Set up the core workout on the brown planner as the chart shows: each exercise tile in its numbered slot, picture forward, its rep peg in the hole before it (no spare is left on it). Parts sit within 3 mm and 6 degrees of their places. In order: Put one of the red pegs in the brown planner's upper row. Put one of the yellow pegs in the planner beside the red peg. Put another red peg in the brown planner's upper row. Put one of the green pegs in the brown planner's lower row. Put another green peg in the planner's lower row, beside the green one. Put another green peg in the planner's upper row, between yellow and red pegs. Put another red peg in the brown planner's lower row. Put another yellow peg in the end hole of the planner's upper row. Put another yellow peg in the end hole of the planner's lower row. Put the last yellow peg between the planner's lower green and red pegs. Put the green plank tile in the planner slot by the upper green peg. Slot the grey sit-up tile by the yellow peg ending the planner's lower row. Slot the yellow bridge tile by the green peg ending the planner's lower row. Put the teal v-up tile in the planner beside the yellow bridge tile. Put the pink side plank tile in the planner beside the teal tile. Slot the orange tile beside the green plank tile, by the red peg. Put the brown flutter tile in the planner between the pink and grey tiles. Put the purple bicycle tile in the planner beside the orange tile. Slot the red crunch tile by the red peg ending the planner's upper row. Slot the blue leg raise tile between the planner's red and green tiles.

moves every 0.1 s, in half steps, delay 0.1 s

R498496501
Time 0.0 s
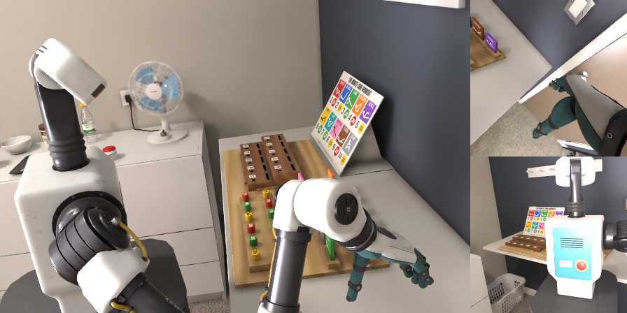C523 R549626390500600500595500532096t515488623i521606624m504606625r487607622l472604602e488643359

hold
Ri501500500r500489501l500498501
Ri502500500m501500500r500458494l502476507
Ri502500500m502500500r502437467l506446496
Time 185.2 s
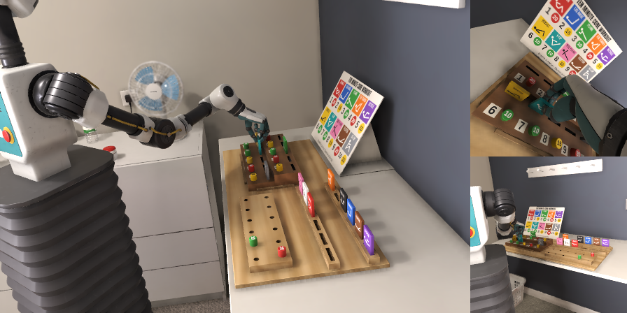C523 R507643623506600498599495510004t515536624i524555625m506554625r489543556l478542551e424605562

R496514499t500503499i500499499m500498499
R498504499t500499500i500501500m500501500
Rt500497500i500503500m500503500
R496494499t500495500i500505500m500505500
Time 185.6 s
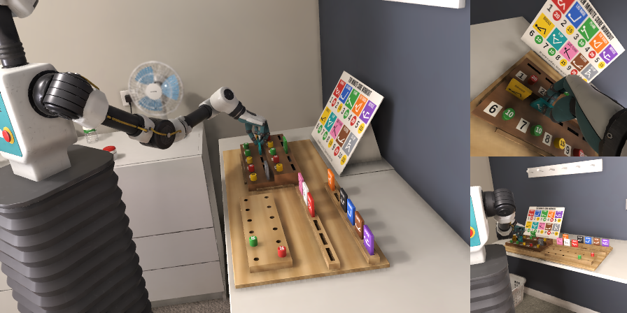C523 R507646623506600498599495510006t515535624i524556625m506555626r489543556l478542551e424605562

R496474499t500495500i500506500m500507500r500498504l501498502
R498452493t500498500r500499503l500499503
R509438469r500498507l501498506
R520440435t500499500i500503500m500503500r500500504
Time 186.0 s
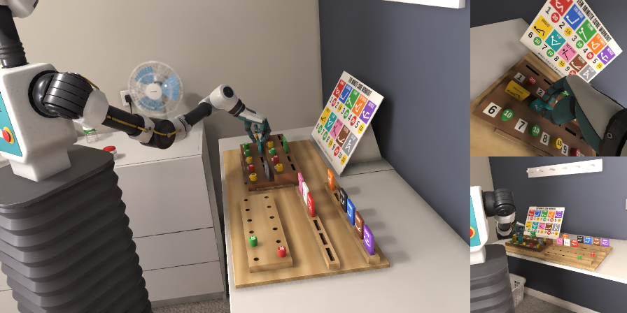C523 R507642622506600498599495510017t515530624i524562625m506562625r490542558l478540553e424605562

R530456407499500502500t500499500l500500502
R537470392499502504500r500500502l500500502
R538482388r500500502
R538486388501502502500
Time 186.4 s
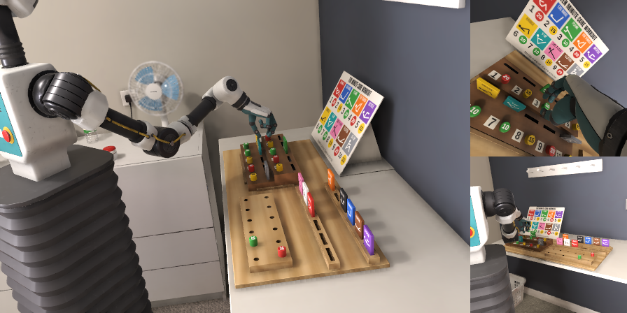C523 R512634606505600498599495510020t515529624i524564625m506564625r490541563l478540557e429611553

R536490388r500500502l501500501
R536492386501502502500l501500501
R536496388r500499501
R538496388499502502500r500499501
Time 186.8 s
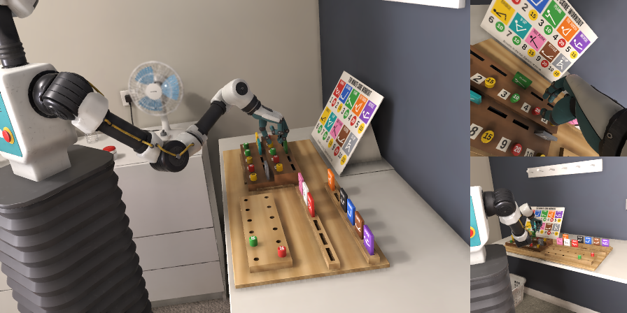C523 R520632583503600499600497509020t515529624i524564625m506565626r490541565l479539559e437616534

R538500388499502502500
R538502386501502502500
R536506386501502502500
R535510391501502502500
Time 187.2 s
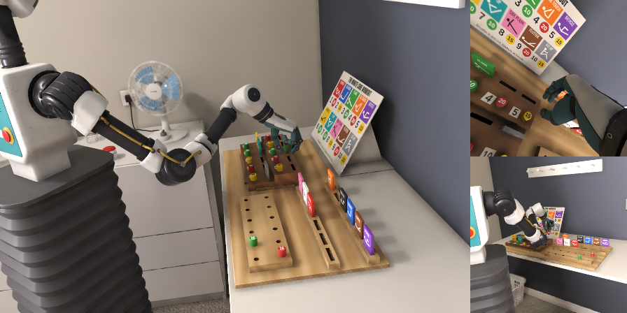C523 R528633560502600500600498507020t515529624i524564625m506565626r490540566l479539559e445615511

R526520414
R519526441
R508526473
R502520492
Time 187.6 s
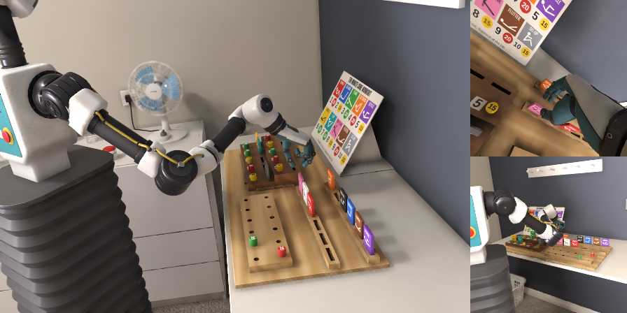C523 R534637542500600500600500507020t515529624i524564625m506565626r490540566l479539559e448609491

R498512501
R498506501
hold
hold
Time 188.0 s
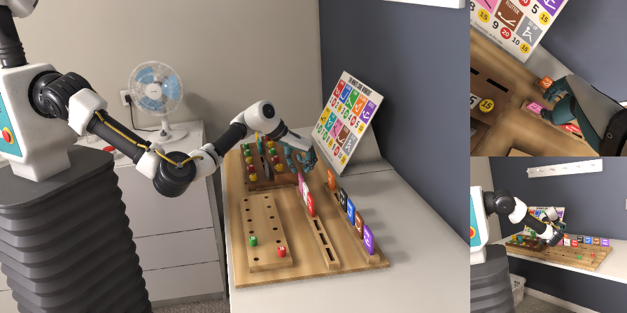C523 R535641541500600500600499507020t515529624i524564625m506565626r490540566l479539559e448609490

hold
R498516501
R498536501499502502500t500505500i500495500m500494500
R498538501
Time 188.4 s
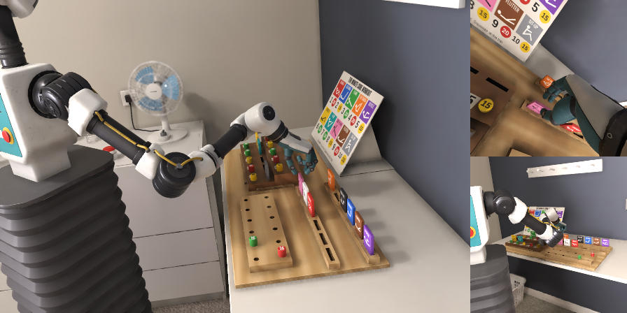C523 R535643541500600500600500506020t515529624i524564625m506565626r490540566l479539559e447610490

R498524501500500500500t500505500i500495500m500494500
R498510499t500505500i500494500m500494500
Rt500505500m500494500
Rt500505500i499494500m500494500
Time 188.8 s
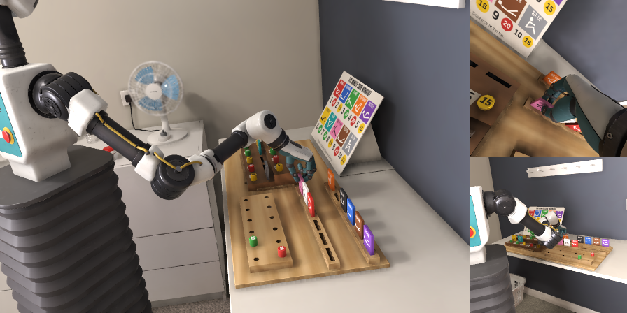C523 R535648541500600500600500506007t515535625i524557626m507557626r490540566l479539559e445612492

Rt500502499i499498499m500498499
Rt500507498i499497499m499497498r500500499
R498494501t501512496i499496498m499496497r500500497l500500498
R498476501t501514495i499495498m499494497
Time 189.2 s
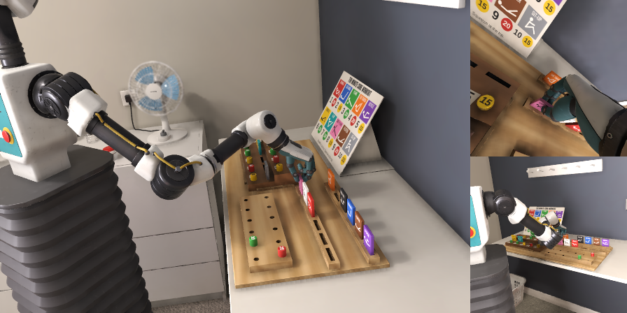C523 R535648541500600500600500506005t515536625i524556626m506555626r490540566l479539559e445612492

R497452503r500500497l501500497
R493422510i499494498m500493497r500500497
R487404523t501512496i499493498l501501498
R476408549r500500497l500500498
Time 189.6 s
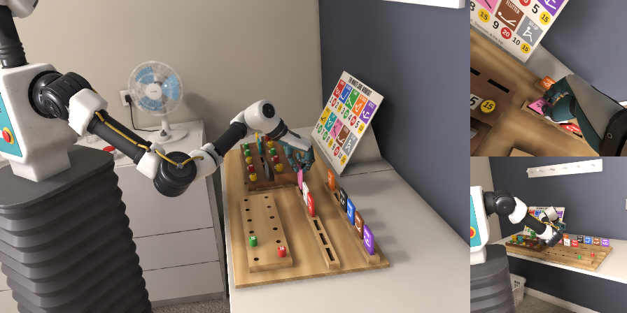C523 R534638542500600500600500506004t515537624i524556626m506555626r490540562l479539556e447610491

R465426573498500499500
R457450594r500501497l500500498
R454466603
R451482607501500498500r500501497l500501498
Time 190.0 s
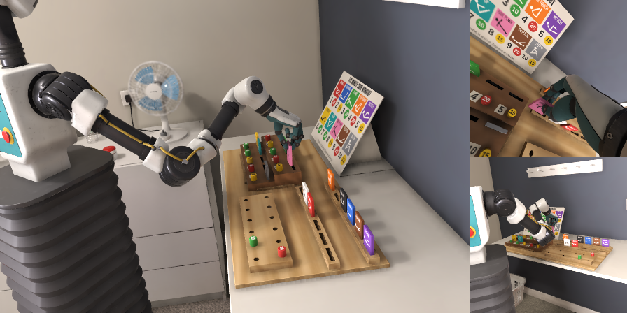C523 R528625557500600500600500506003t515537624i524555626m507555626r490541559l479540554e448611506

R452490605
R452496605499498498500
R452500603r500501499l500501499
R450508602
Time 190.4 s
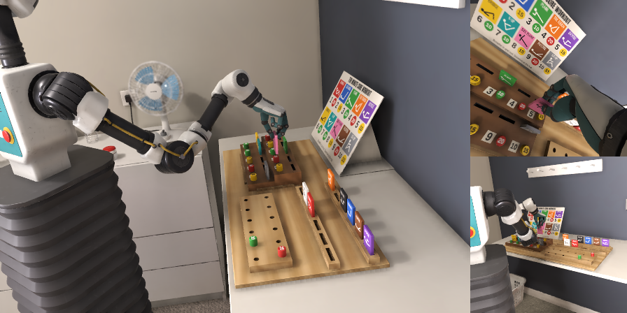C523 R519624579502600499600498507003t515537624i524555626m507555626r490541557l478541552e441614530

R453516601501500498500
R454534595
R460548584r500501499
R472556556501500498500
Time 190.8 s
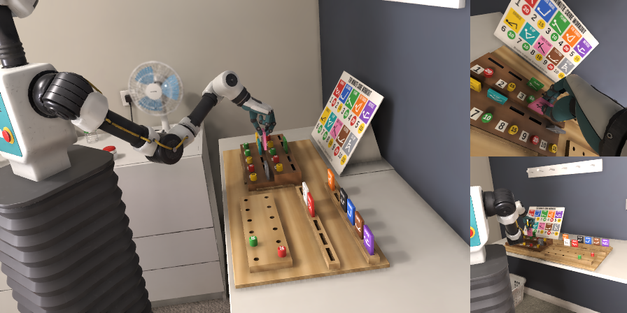C523 R511627597502600499600498507003t515537624i524555626m507555626r490542556l478541551e431613548

R484550527
R495538505
R496524501
R498510499
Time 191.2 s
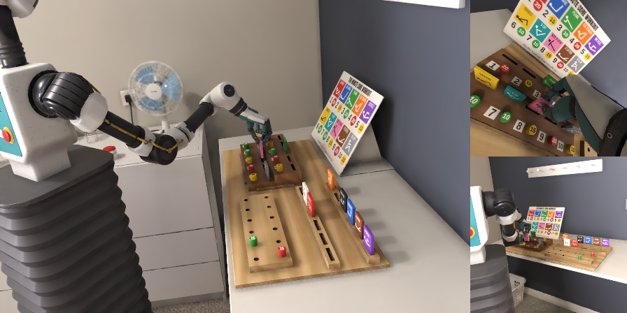C523 R508639605503600499600497507003t515537624i524555626m507555626r490543556l478541551e425614551

R496504501
hold
hold
hold
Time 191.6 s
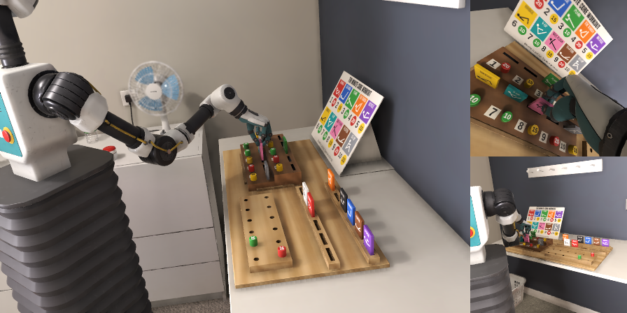C523 R508640605503600499600497507003t515537624i524555626m507555626r490543556l478541551e425615551

R499500498503500497500
R497504497
R497512497503500497500
R496516499
R496512499
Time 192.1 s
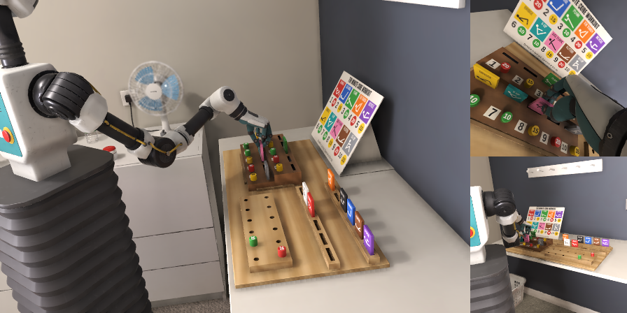C523 R508642605505600501600495507003t515537624i524555626m507555626r490543556l478541551e424616550

hold
hold
R498506499
R498514499t501509497i499495498m499494497
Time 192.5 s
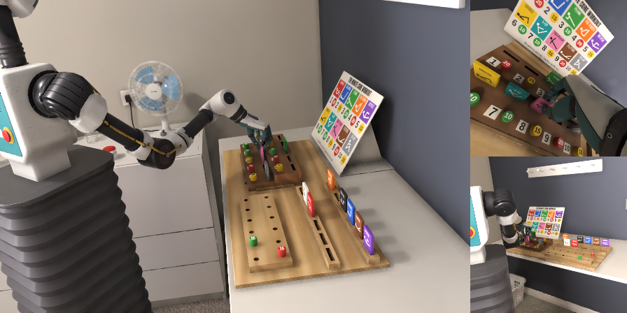C523 R508644605505600501600495507003t515537624i524555626m507555626r490543556l478541551e424617549

R496514499t500503499i499498499m500498499
R496506499t500499500i500501500m500501500
Rt500497500i500504500m500504500
R498494499t500495500i500505500m500505500
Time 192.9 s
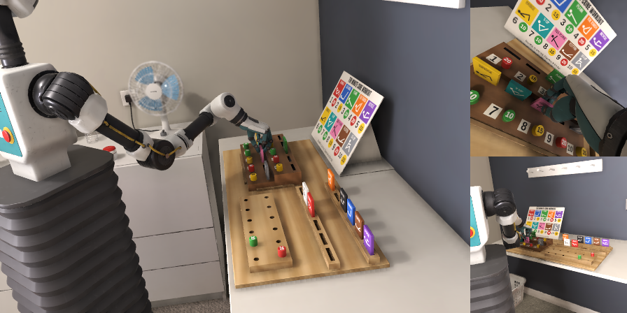C523 R508647604505600501600495507006t515535624i524556626m507556626r490543556l478541551e423617549

R498474499t500494500i500507500m500507500r500500503l500499501
R501452496t500497500i500504500m500504500r500499503l501498505
R514432479r500498507l500499504
R530426459t500499500i499502500m500502499r500499503
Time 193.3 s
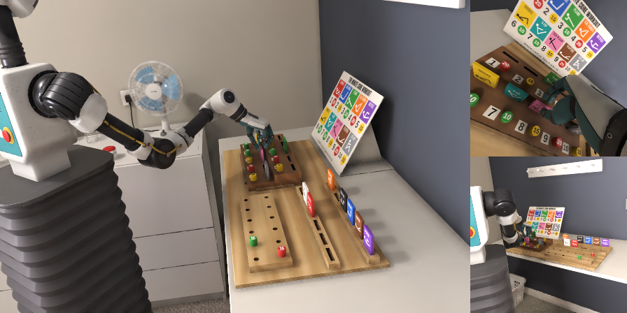C523 R508641604505600501600495507018t515530624i524563626m507563626r490542558l478540554e424617549

R552442434499502502500r500500502l500500502
R565468418r500500502
R574486409499500502500
R574494409499500502500l501500502
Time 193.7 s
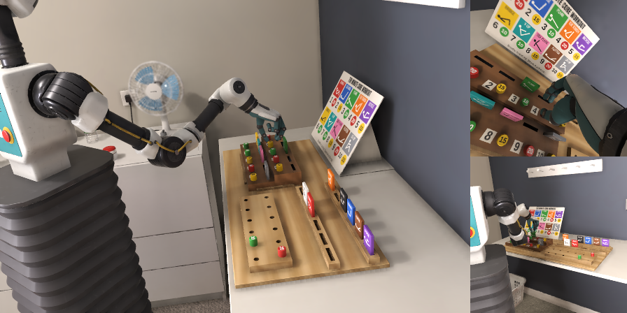C523 R519632590504600501600496506020t515529624i523564626m507564625r490541562l478540557e433614543

R573494410499500502500r500500502
R571496410499500502500
R571496410r500500502l500500501
R571496410499500502500
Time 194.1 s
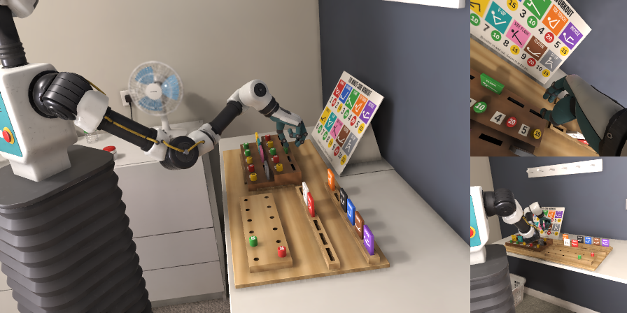C523 R535632572502600501600498506020t515529624i523564626m507565625r490541565l479540558e445611529

R574496409r500499501l500499501
R573498410
R571504410500500500500
R565510417
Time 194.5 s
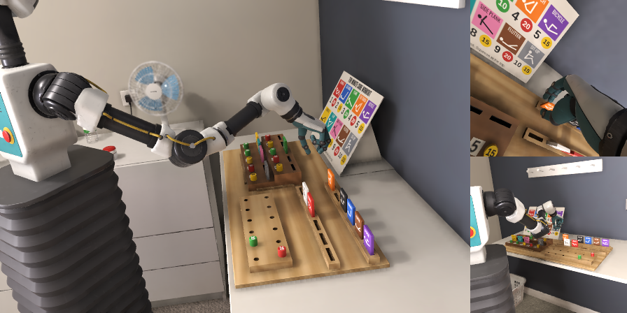C523 R550633554501600500600499506020t515529624i523564626m507565625r490540566l479539559e453604518

R547520438500500500500
R524530467
R505530489
R496520499
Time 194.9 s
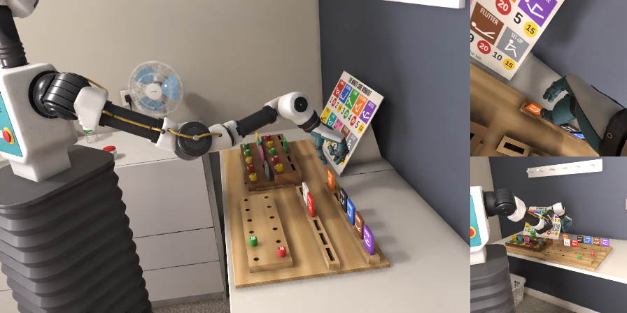C523 R559638543500600500600500507020t515529624i523564626m507565625r490540566l479539559e458598516

R496510501
R496504499
hold
hold
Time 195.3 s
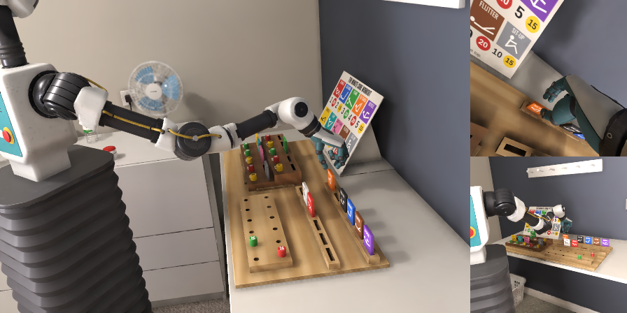C523 R559641543500600500600500506020t515529624i523564626m507565625r490540566l479539559e457598516

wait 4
R494494498
hold
hold
hold
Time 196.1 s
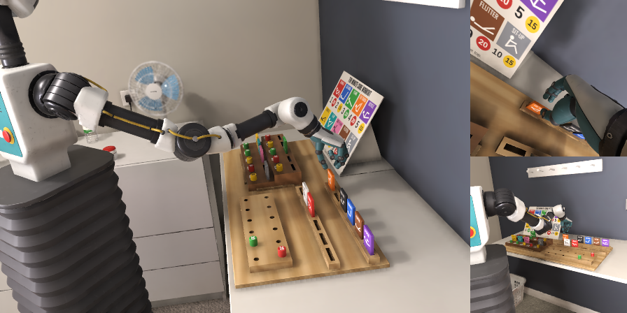C523 R559641543500600500600500507020t515529624i523564626m507565625r490540566l479539559e457599516

R496516501
R496534501t500505500i500494500m500496500
R494538500
R496524499500500500500t500505500i500494500m500495500
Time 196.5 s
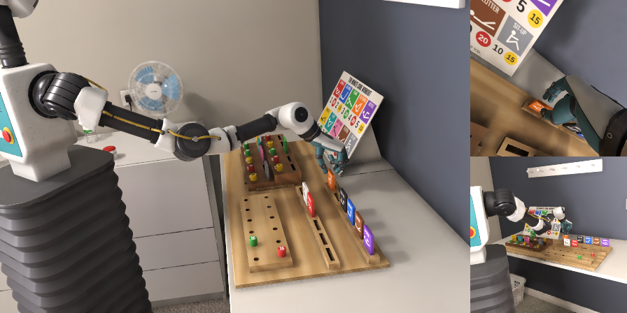C523 R559646543500600500600500506016t515531624i523562626m507563625r490540566l479539559e457599517

R494512498t500505500i500494500m500495500
Rt500505500i500494500m500495500
Rt500505500i500493499m500495500
Rt500500499i500499499m500495500
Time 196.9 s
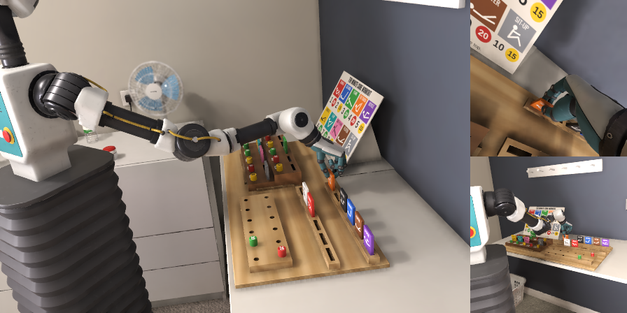C523 R559648543500600500600500506006t515536625i524556626m507557625r490540566l479539559e456600517

R496496499t500504499i500496499m499499500
R496492499t501510497i499495498m499499498r500500499l500501499
R496474499t501515496i499493498m499498498r500500497l501500497
R496450501i498493497m500495497l501501497
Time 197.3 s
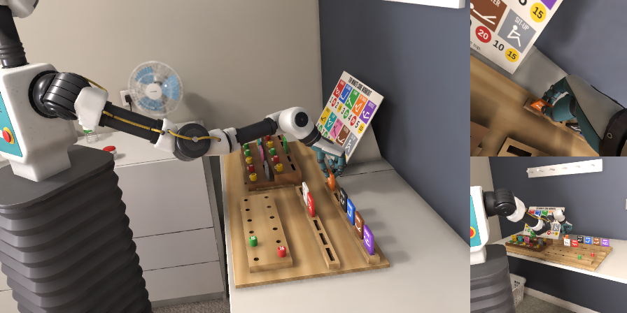C523 R559648543500600500600500506005t515536625i524555626m506556625r490540565l478539559e456599518

R490420512i498492497r500500497
R480404526r500500497l501500498
R463414550t502513496l500500498
R450440573498500499500r500500497l500500498
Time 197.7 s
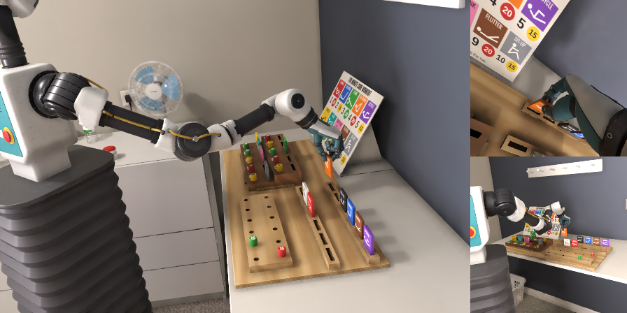C523 R557633546500600500600500506004t514537625i524554626m507556625r491540562l479539556e457599516

R441468591499500498500
R437484599r499500497l500501498
R435496598
R437498599501498498500
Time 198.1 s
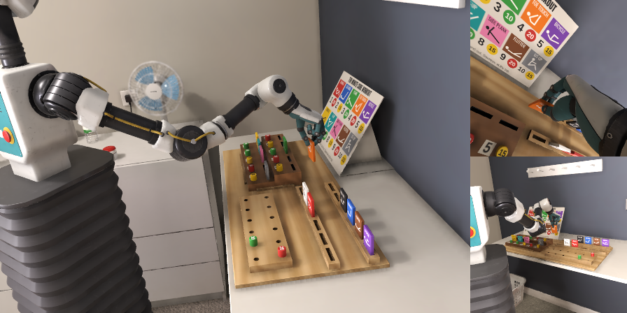C523 R545627564502600500600498506004t514537625i524554626m507556625r490540559l479540553e453603524

R438502595t503513496r500501499l500501498
R439508591
R451516571501500498500
R467522549r500501499
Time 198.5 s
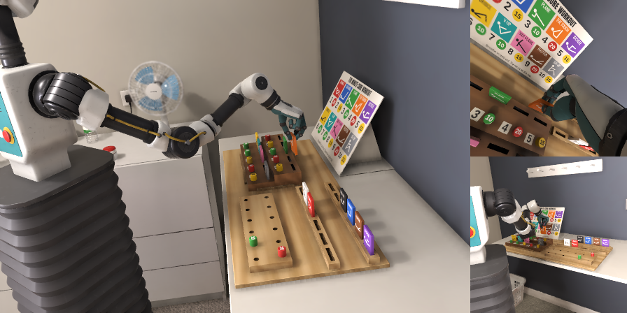C523 R534629584503600500600497507004t515537625i525554626m507556625r490541557l478541551e445606537

R483522522
R492518506
R497512497r500502499
hold
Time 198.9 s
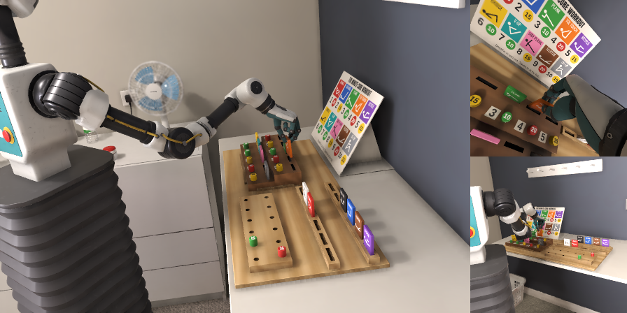C523 R531634588503600500600497507004t515537625i525554626m507556625r490541556l478541551e442608541

hold
hold
R498498501499506502500
R498498499501510504500
R498498499500514506500
